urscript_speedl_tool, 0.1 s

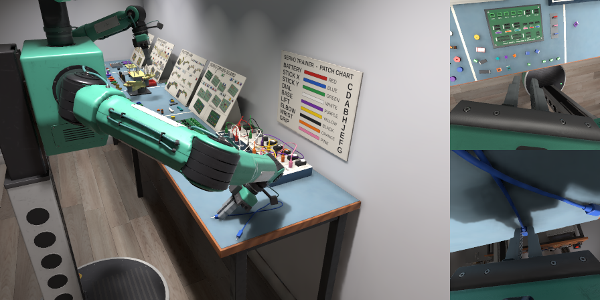R -12 653 869, -69 71 -14, 19 0 -98, 10. L -345 325 1556, 21 97 -13, 12 -16 -98, 19. Base. Camera 669, 0 44 90, 100 0 0

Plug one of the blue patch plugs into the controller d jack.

speedl(in_tool([-0.015, -0.002, -0.014, 0.00, 0.00, 0.00]), a=5) # right
rq_move(255) # right
speedl(in_tool([0.000, 0.000, 0.000, 0.00, 0.00, 0.00]), a=5) # left
rq_move(211) # left
set_base([0.000, 0.000, 0.00])
